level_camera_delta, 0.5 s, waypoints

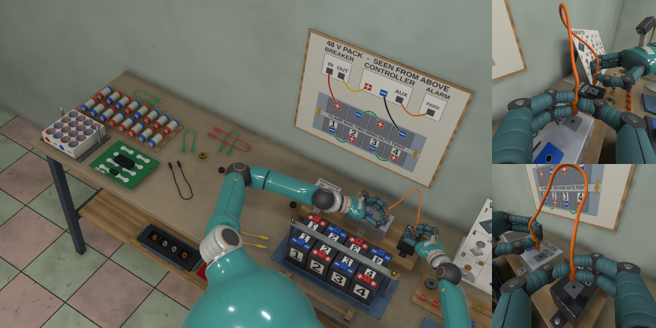R 643 1437 1079, -16 29 94, 98 -4 18, 3, tips 0 -13 130, 12 7 131, -12 9 131. L 558 1434 1129, 97 25 -5, -6 1 -100, 3, tips 0 12 131, 12 -7 131, -12 -10 132. Base. Camera 1603, 4 73 68, 100 -5 0

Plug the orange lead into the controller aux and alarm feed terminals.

R501523500501500500497t500523482i500481486m500479485 L499521501499499501497t500480485i500515490m500518489
